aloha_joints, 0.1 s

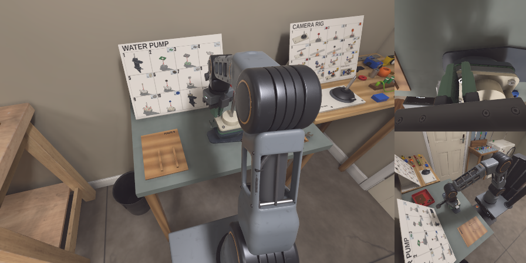R joints 7 21 96 1 63 157, 518 -55 96, 0 1 -100, 27 -96 -1, 9. Torso joints 424. Base. Head -14 49. Camera 16 147 590, 64 -16 -75, -25 -97 0
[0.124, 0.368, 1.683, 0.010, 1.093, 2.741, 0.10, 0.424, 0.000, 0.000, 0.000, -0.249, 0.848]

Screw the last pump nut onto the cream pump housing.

[0.127, 0.374, 1.675, 0.001, 1.096, 2.978, 0.26, 0.424, 0.000, 0.000, 0.000, -0.249, 0.848]
